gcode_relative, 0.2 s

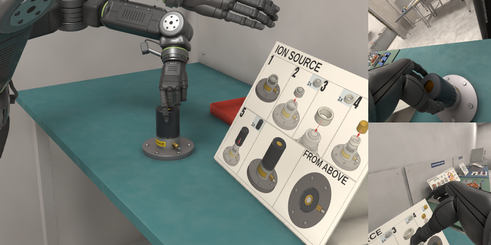R 514 -286 387, 80 16 -58, 36 -90 24, 81, tips 13 -10 103, 18 89 104, 3 90 105, -11 90 102, -24 88 86. L 501 63 96, 1 0 -100, 45 89 0, 36, tips 13 -6 105, 12 -73 105, 5 -38 53, -8 -36 47, -18 -35 42. Base. Camera 47 -1139 575, 35 86 -37, 92 -38 0

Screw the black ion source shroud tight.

T2 G91 G1 X0.1 Y0.9 Z-0.3 A0.2 B0.0 C22.5 S41.6
T2 M100 (thumb) -0.2 4.8 0.0
T2 M100 (index) 0.0 -3.2 0.0
T2 M100 (middle) 0.0 1.0 3.1
T2 M100 (ring) 0.1 1.1 1.2
